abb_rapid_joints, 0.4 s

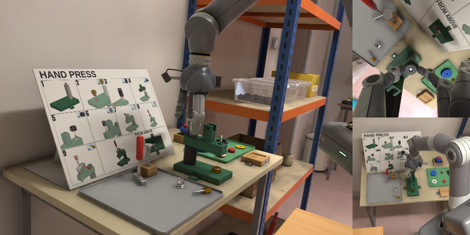R joints 18 17 9 117 -18 54 58, 514 -79 129, 0 0 -100, 20 -98 0, 30, tips 0 -28 176, 30 121 160, 0 24 178, -30 124 157. Torso joints 705. Camera 508 816 343, 6 -98 -21, -99 -8 9
MoveAbsJ [18.1,16.9,9.4,117.3,-18.2,53.5,58.2], vmax, fine, tool0;
g_MoveTo 29.6;
Set_thumb [0.0,-28.5,175.6];
Set_index [30.3,121.4,160.0];
Set_middle [0.0,24.4,177.7];
Set_ring [-30.3,124.2,157.4];
Set_torso [705.0];

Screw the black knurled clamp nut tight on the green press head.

MoveAbsJ [14.4,16.7,5.0,117.4,-16.0,53.4,91.0], vmax, fine, tool0;
g_MoveTo 11.6;
Set_thumb [0.0,-16.8,171.8];
Set_index [30.3,118.6,162.3];
Set_middle [0.0,7.1,171.4];
Set_ring [-30.3,118.6,162.1];
